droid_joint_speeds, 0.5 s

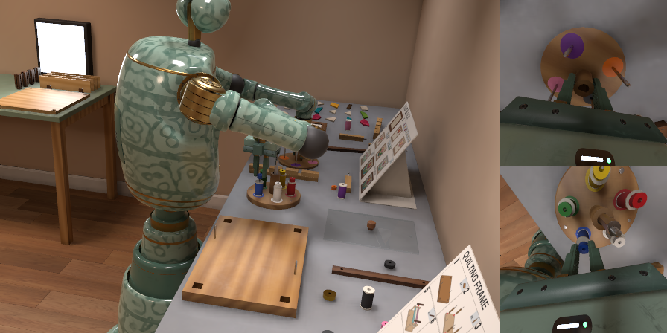R joints 78 11 -95 119 106 -112 88, 297 9 98, 1 0 -100, 83 -56 1, 18. L joints 63 44 -65 75 99 -102 -91, 537 335 35, -1 0 -100, -51 86 1, 32. Torso joints 333. Base. Camera -117 -1552 778, 22 90 -38, 98 -21 6

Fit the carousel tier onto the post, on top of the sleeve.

[-0.06, 0.01, -0.03, -0.03, -0.09, 0.02, -0.04, 0.87, 0.00, 0.00, 0.00, 0.00, 0.00, 0.00, 0.00, 0.81, 0.000, 0.000, 0.000, 0.000]
